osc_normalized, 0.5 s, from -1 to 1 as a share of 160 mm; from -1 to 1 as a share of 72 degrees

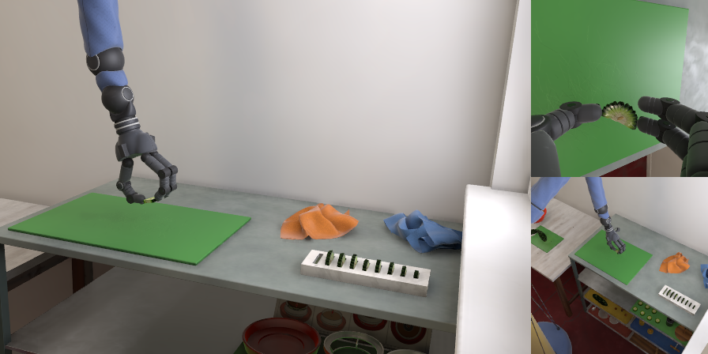R 227 -810 73, -29 -22 -93, -79 -49 36, 46, tips 0 -35 159, 15 33 161, -15 35 161. Base. Camera -1106 -301 515, 82 -51 -26, -52 -85 5

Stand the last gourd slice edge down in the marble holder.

[-0.367, -0.181, 0.025, -0.143, 0.040, -0.185, 0.42, 0.000, 0.000, 0.000, 0.000, 0.000, 0.000, 0.000, 0.000, 0.000, 0.000, 0.000, 0.000]
